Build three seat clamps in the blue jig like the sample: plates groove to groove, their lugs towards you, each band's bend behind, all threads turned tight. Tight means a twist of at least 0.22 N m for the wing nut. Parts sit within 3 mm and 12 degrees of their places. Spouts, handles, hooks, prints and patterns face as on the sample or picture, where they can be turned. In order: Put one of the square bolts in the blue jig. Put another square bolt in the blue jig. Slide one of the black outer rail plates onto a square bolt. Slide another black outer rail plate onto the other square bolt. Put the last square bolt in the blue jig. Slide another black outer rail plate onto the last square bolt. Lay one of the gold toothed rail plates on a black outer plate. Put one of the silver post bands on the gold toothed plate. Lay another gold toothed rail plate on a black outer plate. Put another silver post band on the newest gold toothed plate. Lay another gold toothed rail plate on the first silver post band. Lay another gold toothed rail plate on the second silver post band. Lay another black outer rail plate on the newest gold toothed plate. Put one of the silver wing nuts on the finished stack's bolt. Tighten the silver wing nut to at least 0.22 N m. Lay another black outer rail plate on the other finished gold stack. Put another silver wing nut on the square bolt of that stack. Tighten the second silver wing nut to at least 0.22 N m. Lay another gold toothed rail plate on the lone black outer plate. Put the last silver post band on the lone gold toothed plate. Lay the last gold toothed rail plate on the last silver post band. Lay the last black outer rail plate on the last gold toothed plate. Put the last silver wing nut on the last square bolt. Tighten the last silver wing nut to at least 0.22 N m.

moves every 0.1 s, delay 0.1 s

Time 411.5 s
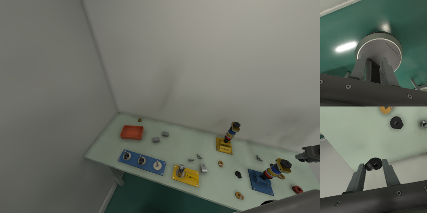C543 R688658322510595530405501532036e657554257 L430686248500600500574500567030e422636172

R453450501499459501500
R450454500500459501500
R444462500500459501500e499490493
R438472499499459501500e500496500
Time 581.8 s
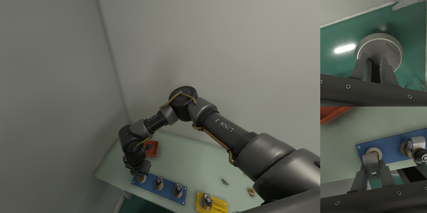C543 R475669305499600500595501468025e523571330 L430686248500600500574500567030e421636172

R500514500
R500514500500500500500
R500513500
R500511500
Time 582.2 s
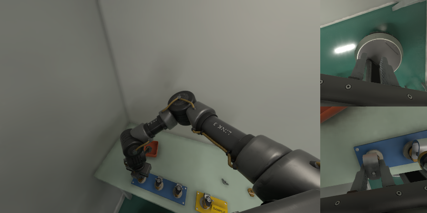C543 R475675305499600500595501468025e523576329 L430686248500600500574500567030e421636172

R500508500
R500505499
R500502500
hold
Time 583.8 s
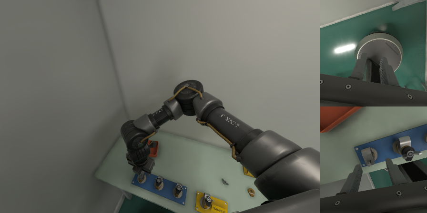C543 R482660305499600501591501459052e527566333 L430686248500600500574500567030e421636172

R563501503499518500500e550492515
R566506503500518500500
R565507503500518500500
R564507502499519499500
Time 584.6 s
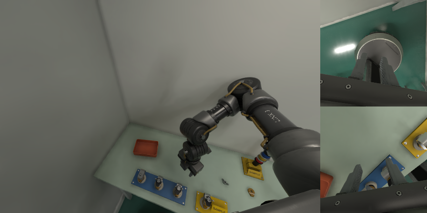C543 R537663308499600500555501416052e579567339 L430686248500600500574500567030e421636172

R565507501500518499500
R564507498500518500500
R565507493500519500500e574495452
R564507488500519500500e567497443
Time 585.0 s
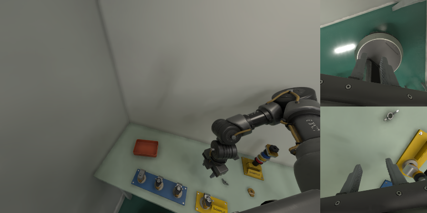C543 R566666307500600500529500404052e614568325 L430686248500600500574500567030e421636172

R561507483500518500500
R560507478500518500500
R559507476500519500500
R559508475500519499500
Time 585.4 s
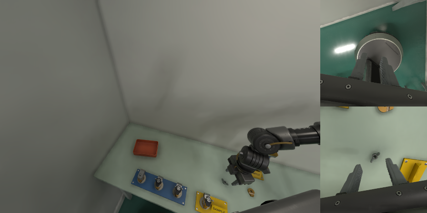C543 R593670300499600500501500400052e642566298 L430686248500600500574500567030e421636172

R557509476500518499500
R547513480500515500500
R530518487500511500500
R516515493500506500500
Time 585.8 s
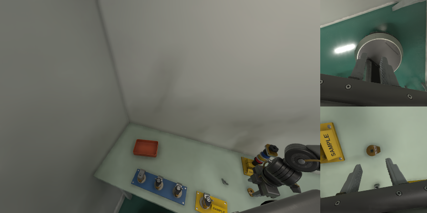C542 R615675291500600500477500403052e654561272 L429686248500600500574500567030e420636172

R506507499
hold
hold
hold
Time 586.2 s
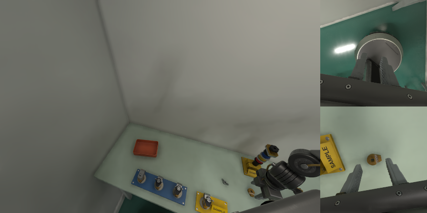C543 R618678289500600500473500404052e655561270 L430686248500600500574500567030e421636172

R499500500
R499500500500501500500
R499500500
hold
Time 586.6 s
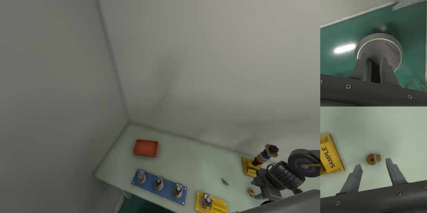C543 R618678289500600500473500404052e655561270 L430686248500600500574500567030e421636172

hold
hold
R499511500500499500500
R499521500
R500521500
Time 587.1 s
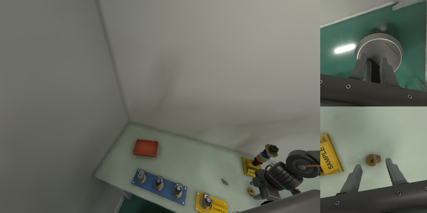C543 R617681289500600500473500404052e654562272 L430686248500600500574500567030e421636172

R501515500500500499460e496510507
R500508499500500500460
R500503498500500500460
R500500501501500500464
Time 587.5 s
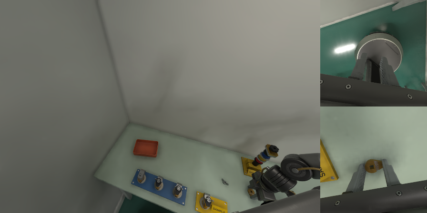C543 R617687289500600500473500404036e652566276 L430686248500600500574500567030e421636172

hold
hold
hold
hold
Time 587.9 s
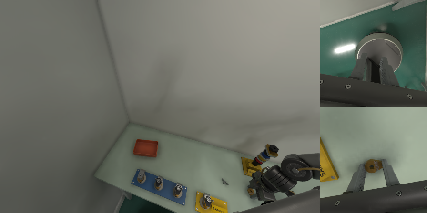C543 R618687289500600500473500404035e652566276 L430686248500600500574500567030e421636172

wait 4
R501500500
hold
hold
hold
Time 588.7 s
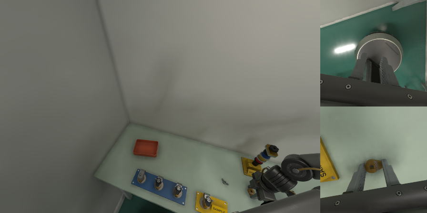C543 R618687289500600500473500404035e652566276 L430686248500600500574500567030e421636172

R497489501
R490479504
R474477511
R457480517
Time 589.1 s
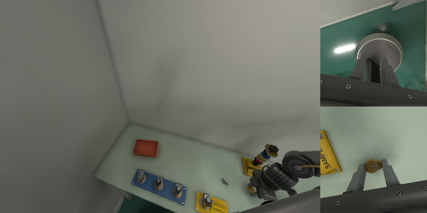C543 R615681290500600500473500404035e653564274 L429686248500600500574500567030e420636172

R447484523499501500500
R444488525e471517556
R442490524e462515563
R443489523
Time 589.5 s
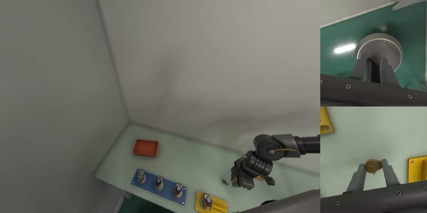C543 R591674300500600500473500404035e645569291 L430685248500600500574500567030e420635172

R442489519500501500500
R440489514
R440489509
R438489505500501500500e429503547
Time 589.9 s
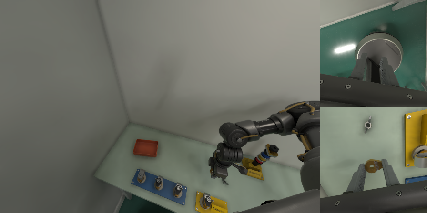C543 R566670308500600500472500404035e624574316 L430685248500600500574500567030e420636172

R438489499e423495543
R438489496e420489536
R439489496500501500500e421488526
R438489496e419482519
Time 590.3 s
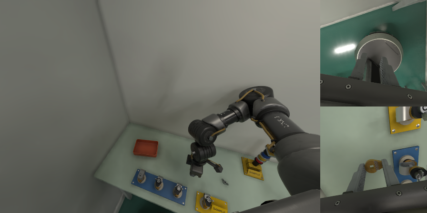C543 R538665307500600500471500404035e591573335 L430686248500600500574500567030e420636172

R439489496e425481511
R439489496e433487503
R438488496e438490497
R438489495500501501500e440488493
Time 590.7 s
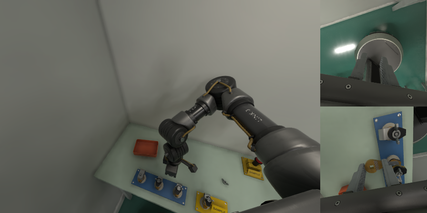C543 R512660306500600500470500404035e558566340 L430686248500600500574500567030e420636172

R438489496e441482489
R439491497e446485486
R446501497500501500500e453496484
R456511497e462508484
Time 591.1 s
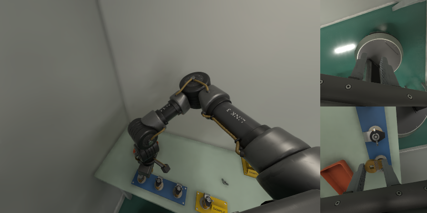C543 R485657304500600500469500405035e532560335 L430686248500600500574500567030e421636172

R474518498e480521489
R490521500e493523494
R498515500e500515498
hold
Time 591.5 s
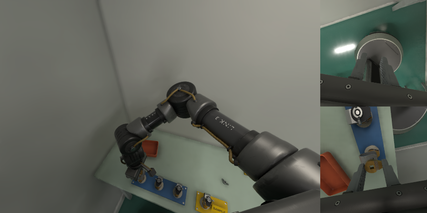C543 R474664303500600500469500405035e521568330 L430686248500600500574500567030e420636172

hold
hold
R500501501
R501503501500500499500
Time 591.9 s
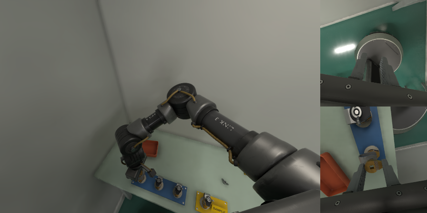C543 R475665303500600500469500405035e521568330 L430686248500600500574500567030e420636172

R501505500
R500506500
R500507500
R500509500
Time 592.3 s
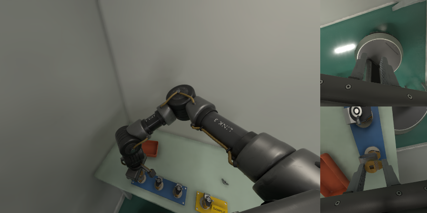C543 R475667303501600500469500405035e521569330 L430686248500600500574500567030e420636172

R500510500
R500509500
R500507500
R500504500
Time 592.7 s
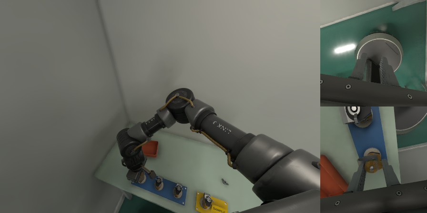C543 R474671303501600500469500405035e520572329 L430686248500600500574500567030e420636172

R500502500
hold
hold
R501500500500500500514
hold
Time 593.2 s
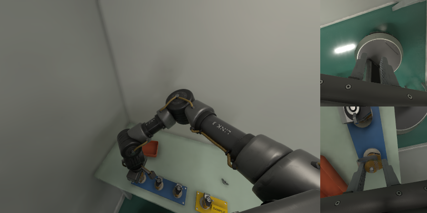C543 R474672303501600500469500405035e520573329 L430686248500600500574500567030e420636172

hold
hold
R500492500
R500477500
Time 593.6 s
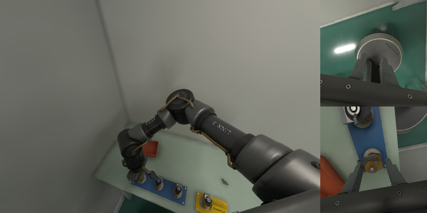C543 R475671303501600500469500405049e521572329 L430686248500600500574500567030e420636172

R510468500500498500500
R526469501500497500500e520473513
R543479503500496500503
R557491504499495500500
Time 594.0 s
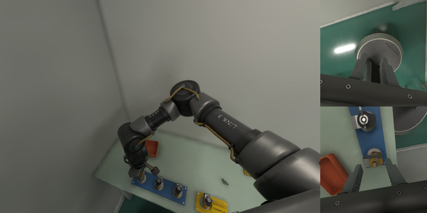C543 R480660304500600500471500404049e526564333 L430686248500600500574500567030e421636172

R564500504499494499500
R566504505500494499500
R565505504500494500500e559502508
R566505503500494500500e563501504
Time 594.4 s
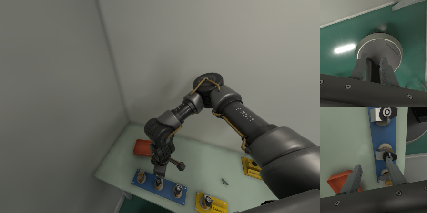C543 R506658305501600500479500402052e548563339 L430686248500600500574500567030e420636172

R566504503500494500500e569500500
R564505504500494500500
R565505504500494499500
R565505503500494499500
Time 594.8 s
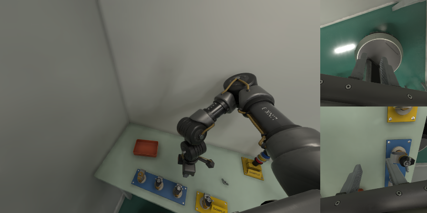C543 R535661307500600500488500401052e578563339 L430686248500600500574500567030e420636172

R565505501500494500500
R564505498500495500500
R564504492500495500500e578503446
R564504486500494499500
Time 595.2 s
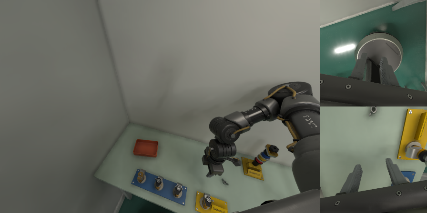C543 R563663308500600500497500400052e614564325 L430686248500600500574500567030e420636172

R563505481500494499500
R561504478500494500500
R560504475500494500500
R560504474500494500500
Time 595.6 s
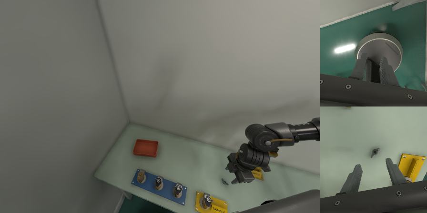C543 R591665300500600500506500400052e643563295 L430686248500600500574500567030e420636172

R560504475500494500500
R561504477500494500500
R562505482500494499500
R562505490500493499500
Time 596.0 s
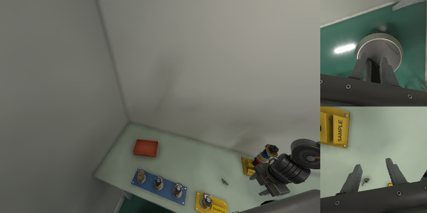C543 R618667290500600500514500401052e656558262 L430686248500600500574500567030e420636172

R563504501500493500500
R562504513501494500500
R562504516500494500500
R563504516500494500500e500505510
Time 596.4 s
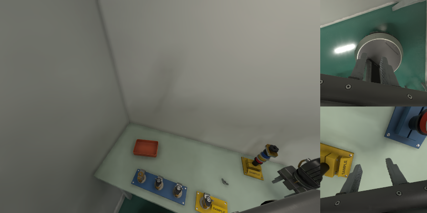C543 R649669290500600500525500403052e658554250 L430686248500600500574500567030e420636172

R563505507500494499500
R563505494500494499500
R560505483500494499500
R557507475500495499500
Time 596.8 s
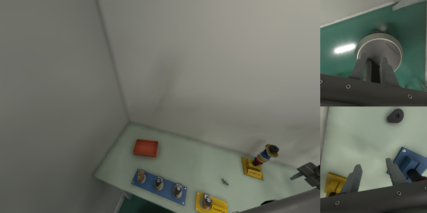C543 R673671292499600500533500405052e658555253 L430686248500600500574500567030e420636172

R545511477501496499500
R530516484501497499500
R516515492500498500500
R505508497
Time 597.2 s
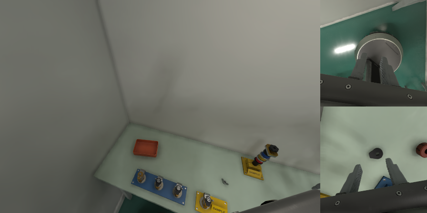C543 R693676283500600500539501408052e657558259 L429686248500600500574500567030e420636172

R500502499
R499500499500500499500
hold
hold
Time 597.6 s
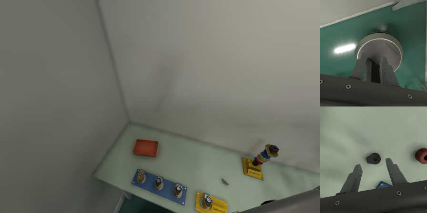C543 R695678282500600500540500408052e656559262 L430686248500600500574500567030e420636172

R501511501
R501522501500499500500
R500521501
R499516499500499500460
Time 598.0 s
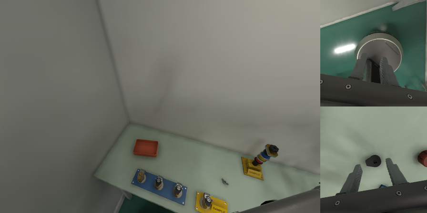C543 R695682283500600500540500408052e655562268 L430686248500600500574500567030e420636172

R499509499500500500460e497509503
R499503499500500500460
R501499499500500499460
R500499501500500500490
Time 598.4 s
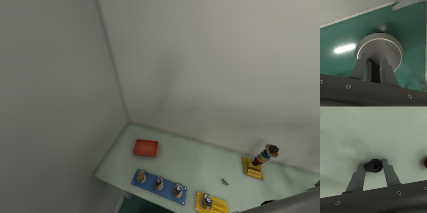C543 R695687282500600500541500409036e654567271 L430685248500600500574500567030e420636172

R500500501500500500490
R500500500500500500490
hold
hold
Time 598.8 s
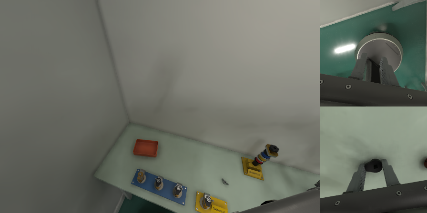C543 R695687282500600500541500409035e654567271 L430685248500600500574500567030e420636172

hold
hold
R500484500500497500500
R499466500500494500500
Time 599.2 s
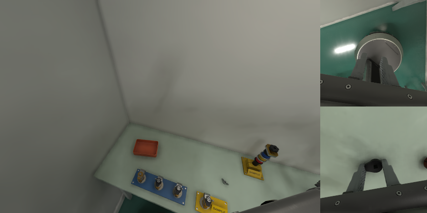C543 R695686282500600499541500409035e654567271 L430685248500600500574500567030e420636172

R498449499500489500500e509459465 Le500499500
R497440499500485500500
R493437501500483500500
R485445503500483501500
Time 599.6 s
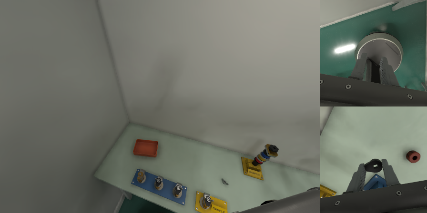C543 R694664282501600500557500418035e657551257 L430686248500600500574500567030e420636172

R468463504499484501500
R450480505499484501500
R438491506500483501500
R434497507500482501500e498492491
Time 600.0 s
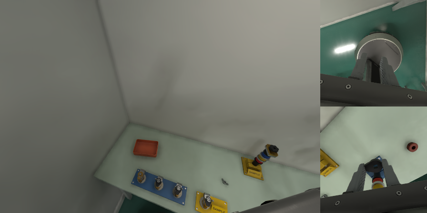C543 R674649284501600500578499437035e656534245 L430686248500600500574500567030e420636172

R432500507500482501500 Le504501499
R433501508500482501500
R434503509500482501500
R433505512500482501500
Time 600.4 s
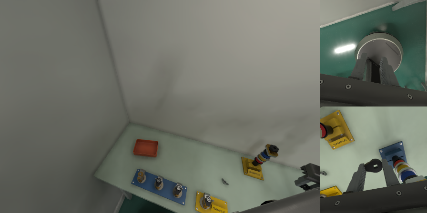C543 R645650288500600500592500461035e656535247 L430686248500600500574500567030e421636172

R435506515500482500500
R435507517500482500500
R437508518500483501500
R438508520499483501500
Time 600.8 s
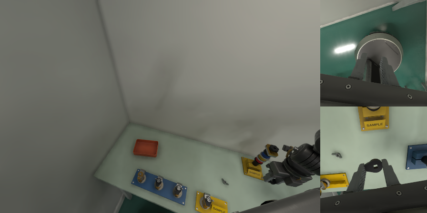C543 R620652293500600500599500485035e657544258 L430686248500600500574500567030e421636172

R437509520499482500500
R436509521500482500500e471556567
R437509520500482500500e462543570
R436508519500482500500e450529575
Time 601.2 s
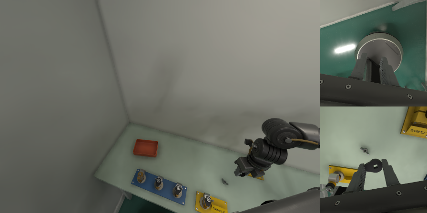C543 R592656302500600500599500512035e649567283 L429685248500600500574500567030e421636172

R435507515500482500500e441516575
R435505511500482500500e432503572
R433503506500482500500e423493568
R433501501500482500500e416487559
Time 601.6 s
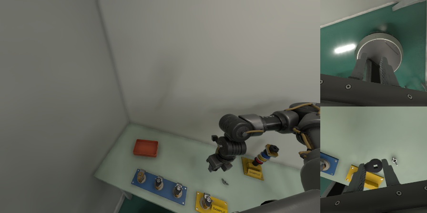C543 R563659308500600500592500539035e624575315 L429685248500600500574500567030e421636172

R433500497500482500500e409479550
R434499495499482500500e406472538
R434499496500482500500e410476525
R433499495500482501500e418488511
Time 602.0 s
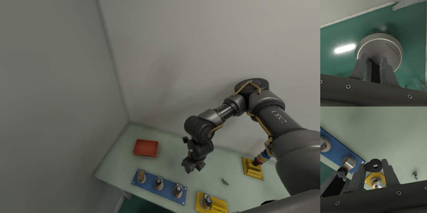C543 R535659307501600500578499562035e584566338 L430686248500600500574500567030e421636172

R433499495500482501500
R434499495500482501500
R433500495500481500500
R434500496500482500500
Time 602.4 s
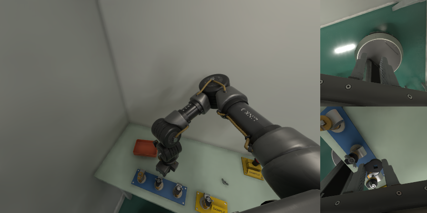C543 R505659305501600500558500581035e551564340 L430686248500600500574500567030e421636172

R436501496500483501500
R441505496500484501500e452501483
R459511497500488501500e464504485
R477516499500492501500
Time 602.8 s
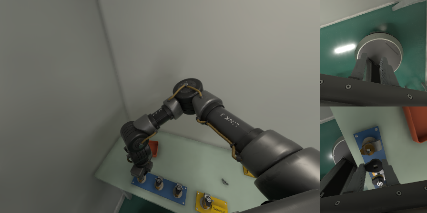C543 R479661303501600500536500593035e526565333 L430686248500600500574500567030e421636172

R492512500
R499504501
hold
hold
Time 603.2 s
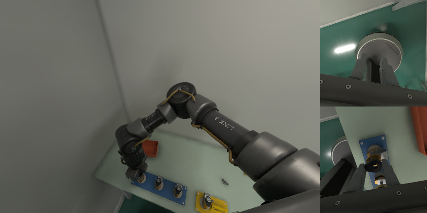C543 R475665303500600500531500595035e521567330 L429685248500600500574500567030e420636172

R500501500
R500503500501500501500
R501504500
R501505501
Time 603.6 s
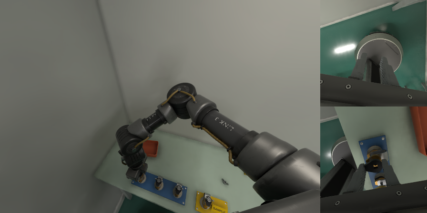C543 R475665303499600501531500595035e521568330 L430685248500600500574500567030e421636172

R500508501
R500509500
R500507499
R500505500
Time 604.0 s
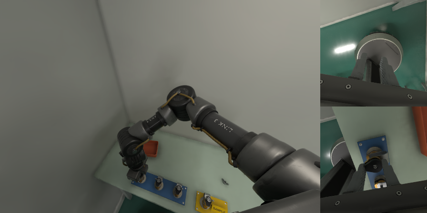C543 R475669303499600501531500595035e521570330 L430685248500600500574500567030e421636172

hold
hold
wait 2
R500500500500500500514
hold
